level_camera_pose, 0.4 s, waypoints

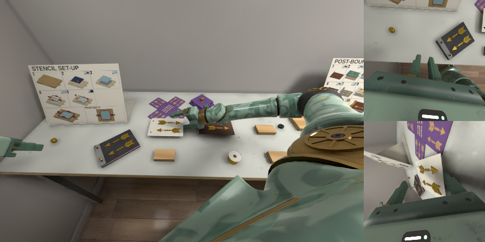R -19 478 440, -86 46 22, 47 88 -1, 90. L -478 366 226, 8 88 47, 98 0 -17, 19. Base. Head -34 47. Camera 537, 0 73 68, 100 0 0
R495619360414546522547588499090 L381592306508588547598500483019 B500500500 E500500

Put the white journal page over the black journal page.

R495620360414545522546589498050 L381591306
